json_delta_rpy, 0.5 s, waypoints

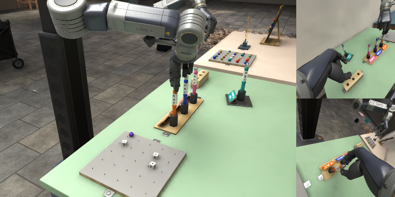R 523 -115 148, 0 0 -100, -52 85 0, 20, tips 15 29 124, 24 64 125, 6 65 125, -10 40 66, -21 39 60. L 451 302 205, 1 -41 -91, -93 33 -15, 18, tips 15 -23 124, 15 -71 126, 6 -43 74, -10 -40 66, -21 -39 59. Base. Camera 824 -792 487, -45 76 -47, 86 51 0

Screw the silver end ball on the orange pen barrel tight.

{"right": {"position": {"x": 0.3, "y": -1.1, "z": -0.2}, "rotation": {"roll": -0.5, "pitch": -0.2, "yaw": -3.4}, "grip": 0.06, "thumb": {"thumb_x": 0.1, "thumb_y": 8.4, "thumb_z": 0.1}, "index": {"index_x": 0.0, "index_y": -7.9, "index_z": 0.1}, "middle": {"middle_x": 0.0, "middle_y": -6.9, "middle_z": 0.1}, "ring": {"ring_x": 0.0, "ring_y": 0.0, "ring_z": 0.1}, "little": {"little_x": 0.2, "little_y": 0.1, "little_z": 0.0}}, "left": {"position": {"x": 0.1, "y": 0.0, "z": 0.0}, "thumb": {"thumb_x": -0.1, "thumb_y": 0.4, "thumb_z": 0.0}, "index": {"index_x": -0.4, "index_y": 0.6, "index_z": -0.8}, "middle": {"middle_x": -0.1, "middle_y": -0.1, "middle_z": 0.2}, "ring": {"ring_x": -0.1, "ring_y": 0.0, "ring_z": -0.3}, "little": {"little_x": 0.2, "little_y": 0.0, "little_z": 0.1}}, "base": {"forward": 0.1, "left": 0.0, "turn_left": 0.0}}
